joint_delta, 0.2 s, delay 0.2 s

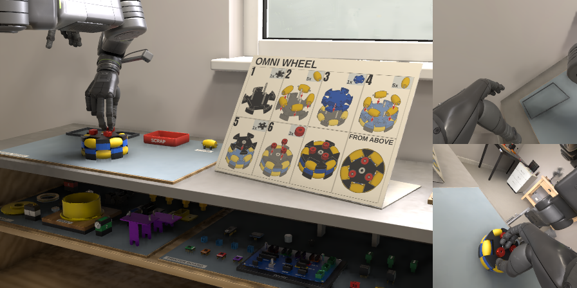R joints 91 5 -107 53 -66 108 25, 483 -80 86, 0 0 -100, -92 -38 0, 30, tips 15 24 124, 24 70 125, 6 69 125, -10 40 66, -21 39 60. L joints 73 25 -39 93 38 -103 37, 590 164 284, 0 0 -100, -100 0 0, 96, tips 15 12 123, 21 -106 124, 4 -106 125, -13 -107 122, -28 -104 102. Torso joints 251. Base. Camera -662 -1024 361, 86 47 -22, 48 -88 -1

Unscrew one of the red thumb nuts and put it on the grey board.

R478628552568630320904499t500501500i500500500m500499500l500500500 L497501499500499502500500 T502 B500500500
